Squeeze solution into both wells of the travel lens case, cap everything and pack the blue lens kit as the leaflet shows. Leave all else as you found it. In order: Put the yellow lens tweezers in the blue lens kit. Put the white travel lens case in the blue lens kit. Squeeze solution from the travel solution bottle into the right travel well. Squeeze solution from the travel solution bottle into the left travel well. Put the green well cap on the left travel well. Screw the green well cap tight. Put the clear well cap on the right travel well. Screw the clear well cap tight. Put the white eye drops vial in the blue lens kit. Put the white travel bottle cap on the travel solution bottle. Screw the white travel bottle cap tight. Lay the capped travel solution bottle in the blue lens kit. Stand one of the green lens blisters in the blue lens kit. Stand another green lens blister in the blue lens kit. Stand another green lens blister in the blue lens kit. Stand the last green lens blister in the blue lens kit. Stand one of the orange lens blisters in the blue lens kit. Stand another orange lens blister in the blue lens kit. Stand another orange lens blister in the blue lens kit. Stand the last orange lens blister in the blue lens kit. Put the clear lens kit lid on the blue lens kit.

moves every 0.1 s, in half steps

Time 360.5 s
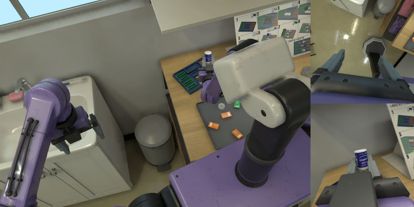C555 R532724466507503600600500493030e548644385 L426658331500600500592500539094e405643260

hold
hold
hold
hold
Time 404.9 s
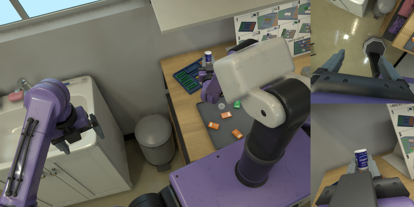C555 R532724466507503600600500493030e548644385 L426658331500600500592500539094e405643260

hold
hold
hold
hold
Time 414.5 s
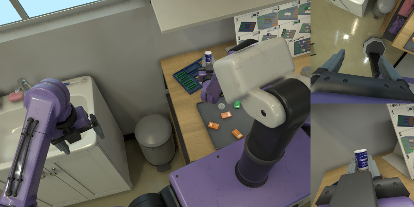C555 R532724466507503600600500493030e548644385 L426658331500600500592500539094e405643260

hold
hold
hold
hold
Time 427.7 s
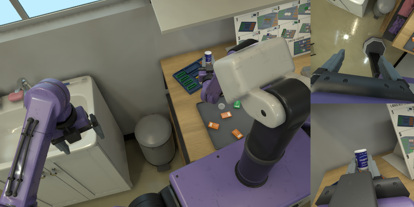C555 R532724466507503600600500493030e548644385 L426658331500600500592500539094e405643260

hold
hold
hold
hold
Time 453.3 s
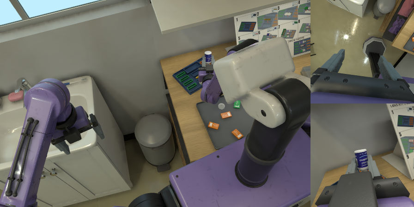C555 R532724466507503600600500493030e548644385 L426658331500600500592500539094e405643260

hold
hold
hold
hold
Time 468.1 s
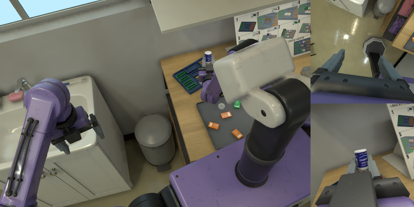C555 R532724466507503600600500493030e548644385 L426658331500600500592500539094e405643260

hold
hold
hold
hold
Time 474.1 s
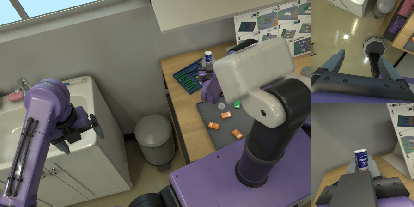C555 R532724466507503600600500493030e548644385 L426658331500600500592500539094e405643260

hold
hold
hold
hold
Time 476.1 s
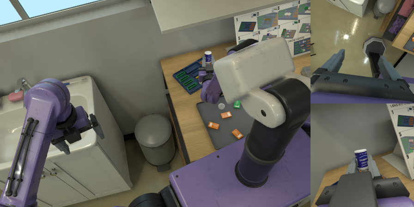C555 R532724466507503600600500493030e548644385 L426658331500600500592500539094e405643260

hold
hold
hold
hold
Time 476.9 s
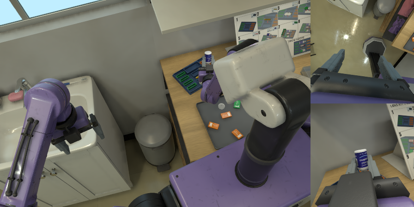C555 R532724466507503600600500493030e548644385 L426658331500600500592500539094e405643260

hold
hold
hold
hold
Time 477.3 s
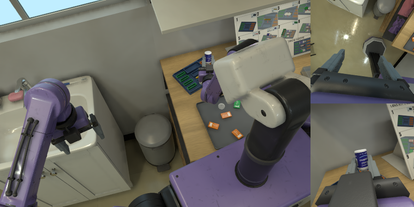C555 R532724466507503600600500493030e548644385 L426658331500600500592500539094e405643260

hold
hold
hold
hold
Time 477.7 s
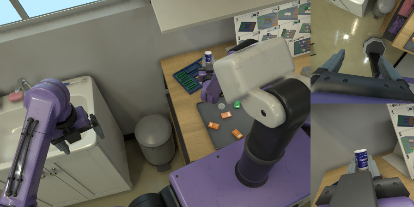C555 R532724466507503600600500493030e548644385 L426658331500600500592500539094e405643260

hold
hold
hold
hold
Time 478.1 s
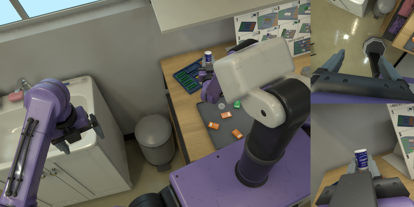C555 R532724466507503600600500493030e548644385 L426658331500600500592500539094e405643260

hold
hold
hold
hold
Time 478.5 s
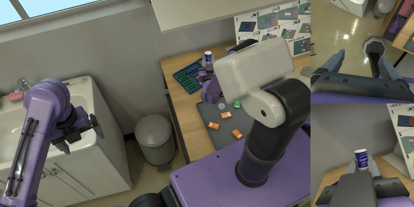C555 R532724466507503600600500493030e548644385 L426658331500600500592500539094e405643260

hold
hold
hold
hold
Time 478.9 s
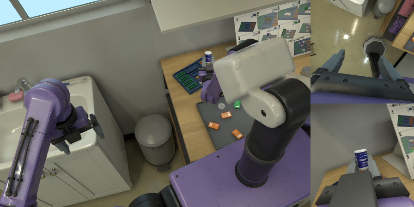C555 R532724466507503600600500493030e548644385 L426658331500600500592500539094e405643260

hold
hold
hold
hold
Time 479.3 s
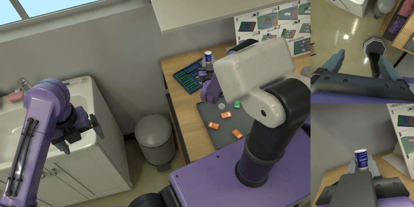C555 R532724466507503600600500493030e548644385 L426658331500600500592500539094e405643260

hold
hold
hold
hold
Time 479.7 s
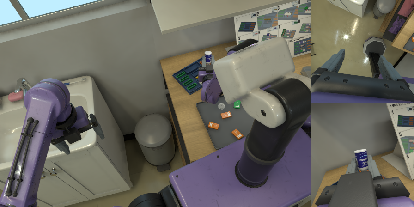C555 R532724466507503600600500493030e548644385 L426658331500600500592500539094e405643260

hold
hold
hold
hold
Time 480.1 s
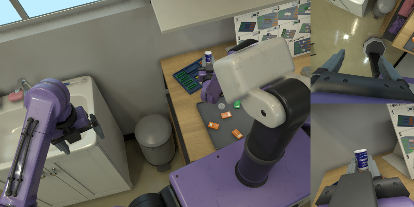C555 R532724466507503600600500493030e548644385 L426658331500600500592500539094e405643260

hold
hold
hold
hold
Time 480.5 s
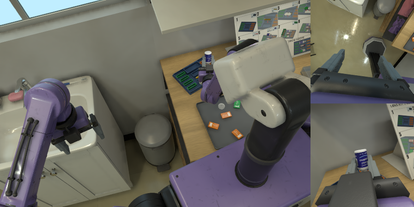C555 R532724466507503600600500493030e548644385 L426658331500600500592500539094e405643260

hold
hold
hold
hold
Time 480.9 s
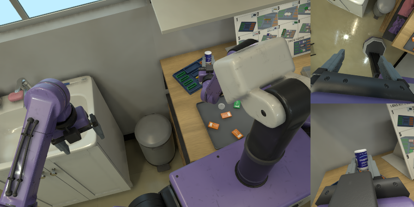C555 R532724466507503600600500493030e548644385 L426658331500600500592500539094e405643260

hold
hold
hold
hold
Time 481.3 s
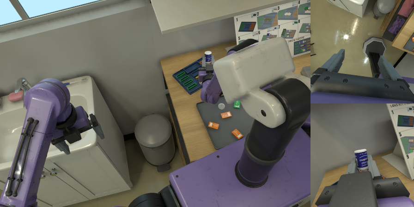C555 R532724466507503600600500493030e548644385 L426658331500600500592500539094e405643260

hold
hold
hold
hold
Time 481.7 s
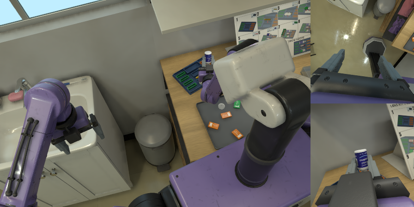C555 R532724466507503600600500493030e548644385 L426658331500600500592500539094e405643260

hold
hold
hold
hold
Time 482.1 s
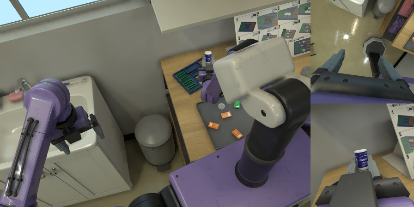C555 R532724466507503600600500493030e548644385 L426658331500600500592500539094e405643260

hold
hold
hold
hold
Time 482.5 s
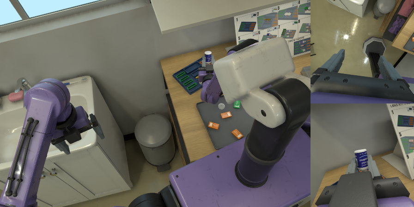C555 R532724466507503600600500493030e548644385 L426658331500600500592500539094e405643260

hold
hold
hold
hold
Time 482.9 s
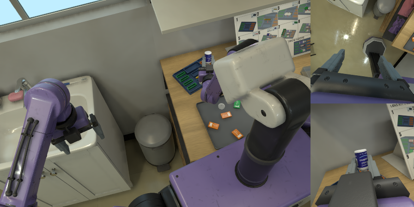C555 R532724466507503600600500493030e548644385 L426658331500600500592500539094e405643260

hold
hold
hold
hold
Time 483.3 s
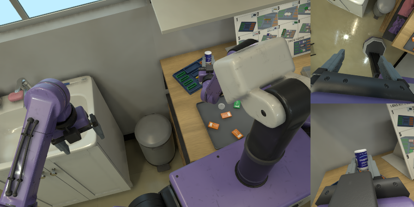C555 R532724466507503600600500493030e548644385 L426658331500600500592500539094e405643260

hold
hold
hold
hold
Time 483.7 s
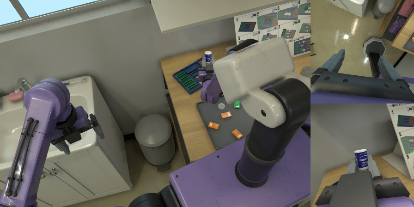C555 R532724466507503600600500493030e548644385 L426658331500600500592500539094e405643260

hold
hold
hold
hold
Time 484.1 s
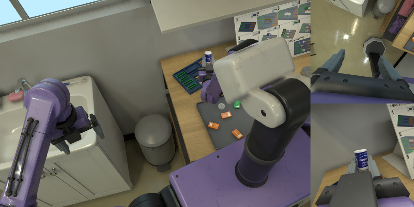C555 R532724466507503600600500493030e548644385 L426658331500600500592500539094e405643260

hold
R484500490
R468500480
R459500475
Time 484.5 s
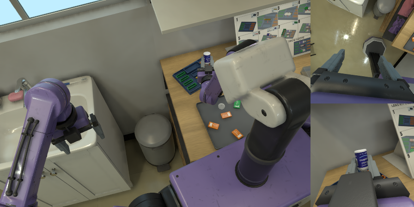C555 R530724464507503600600500493030e547645385 L426657331500600500592500539094e405643260

R465500477e488504493
R478500486
hold
hold
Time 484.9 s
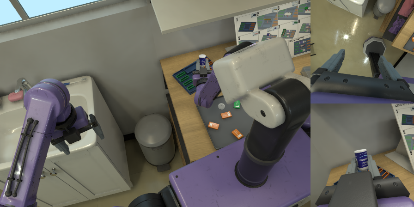C555 R525724461507503600600500493030e545645384 L426658331500600500592500539094e405643260

hold
hold
hold
hold
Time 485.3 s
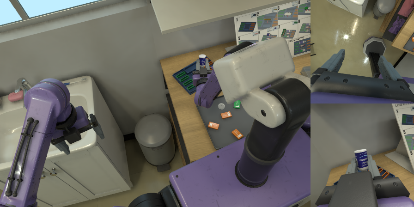C555 R525724461507503600600500493030e545645384 L426658331500600500592500539094e405643260

hold
hold
hold
hold
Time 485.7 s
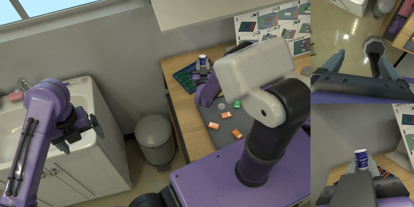C555 R525724462507503600600500493030e545645384 L426658331500600500592500539094e405643260

hold
hold
hold
hold
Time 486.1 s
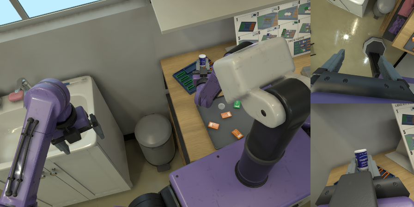C555 R525724461507503600600500493030e545645384 L426658331500600500592500539094e405643260

hold
hold
hold
hold
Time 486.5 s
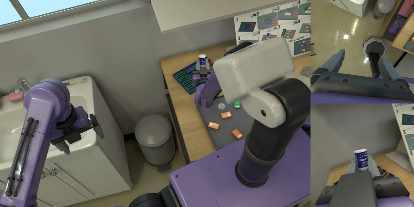C555 R525724461507503600600500493030e545645384 L426658331500600500592500539094e405643260

hold
hold
hold
hold
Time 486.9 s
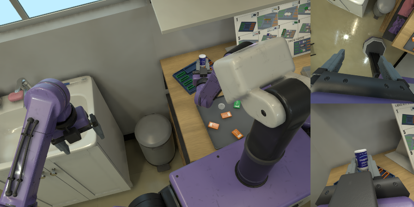C555 R525724461507503600600500493030e545645384 L426658331500600500592500539094e405643260

hold
hold
hold
hold
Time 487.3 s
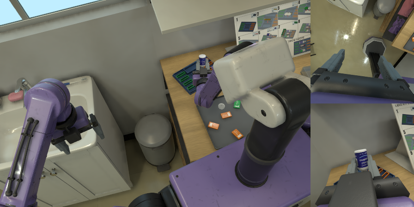C555 R525724461507503600600500493030e545645384 L426658331500600500592500539094e405643260

hold
hold
hold
hold
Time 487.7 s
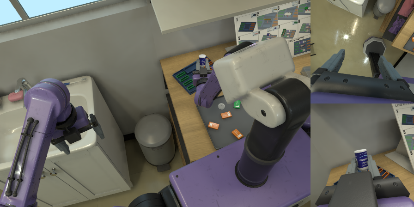C555 R525724461507503600600500493030e545645384 L426658331500600500592500539094e405643260

hold
hold
hold
hold
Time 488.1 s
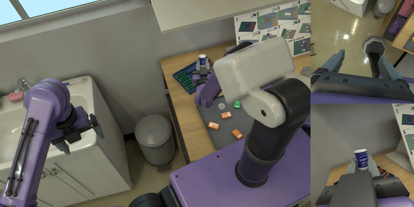C555 R525724461507503600600500493030e545645384 L426658331500600500592500539094e405643260

hold
hold
hold
hold
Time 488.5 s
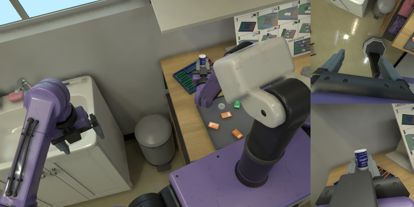C555 R525724461507503600600500493030e545645384 L426658331500600500592500539094e405643260

hold
hold
hold
hold
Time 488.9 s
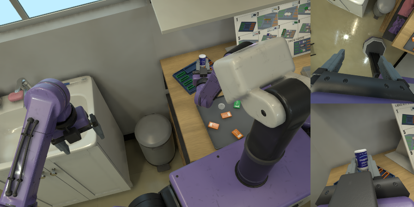C555 R525724461507503600600500493030e545645384 L426658331500600500592500539094e405643260

hold
hold
hold
hold
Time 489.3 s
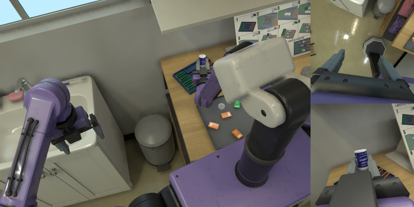C555 R525724461507503600600500493030e545645384 L426658331500600500592500539094e405643260

hold
hold
hold
hold
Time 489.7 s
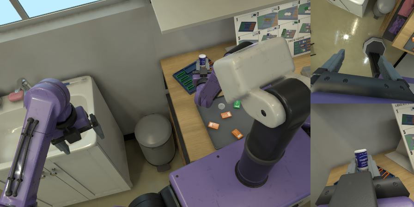C555 R525724461507503600600500493030e545645384 L426658331500600500592500539094e405643260

hold
hold
hold
hold
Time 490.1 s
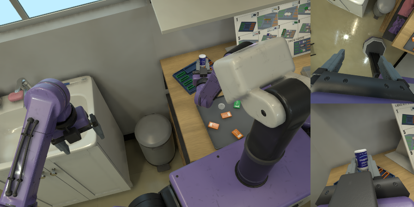C555 R525724461507503600600500493030e545645384 L426658331500600500592500539094e405643260

hold
hold
hold
hold
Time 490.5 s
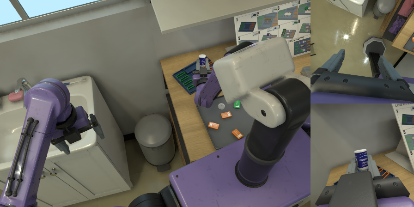C555 R525724461507503600600500493030e545645384 L426658331500600500592500539094e405643260

hold
hold
hold
hold
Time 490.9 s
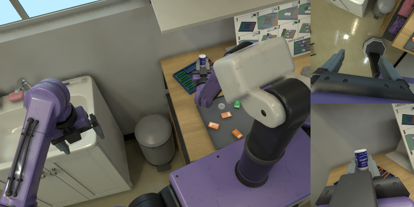C555 R525724461507503600600500493030e545645384 L426658331500600500592500539094e405643260

hold
hold
hold
hold
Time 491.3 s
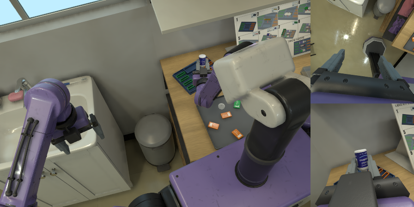C555 R525724461507503600600500493030e545645384 L426658331500600500592500539094e405643260

hold
hold
hold
hold
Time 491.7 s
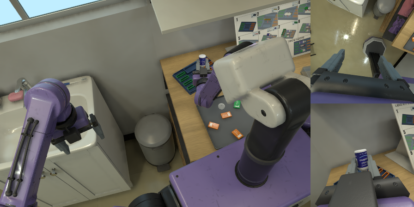C555 R525724461507503600600500493030e545645384 L426658331500600500592500539094e405643260

hold
hold
hold
hold
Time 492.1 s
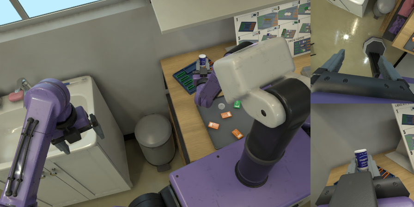C555 R525724461507503600600500493030e545645384 L426658331500600500592500539094e405643260

hold
hold
hold
hold
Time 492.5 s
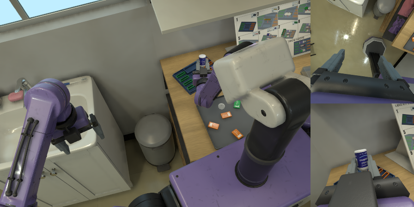C555 R525724461507503600600500493030e545645384 L426658331500600500592500539094e405643260

hold
hold
hold
hold
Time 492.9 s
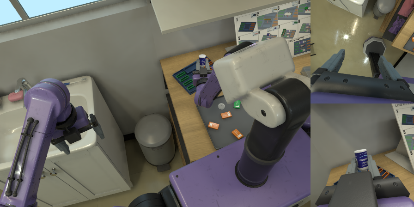C555 R525724461507503600600500493030e545645384 L426658331500600500592500539094e405643260

hold
hold
hold
hold
